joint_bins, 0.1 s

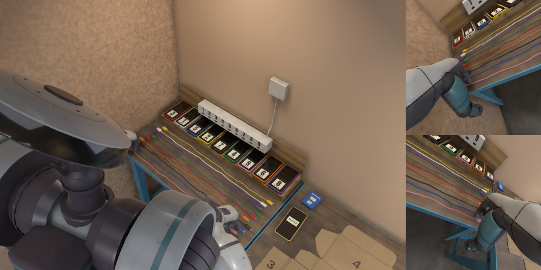R joints 3 31 -35 135 -10 -102 68, 375 -165 24, -11 0 -99, 87 -49 -10, 48, tips 22 12 152, 22 106 153, 8 55 93. L joints 7 29 1 114 27 -77 1, 548 359 24, -9 6 -99, -98 15 10, 48, tips 22 -12 152, 21 -106 153, 8 -54 93. Torso joints 554. Base. Camera -199 -361 1177, 62 29 -72, 41 -91 -1

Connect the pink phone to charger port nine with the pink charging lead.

128 128 128 128 128 128 128 101 128 128 128 128 128 128 128 128 128 128 128 128 127 128 128 128 102 128 128 128 128 128 128 128 128 128 128 128 128 128
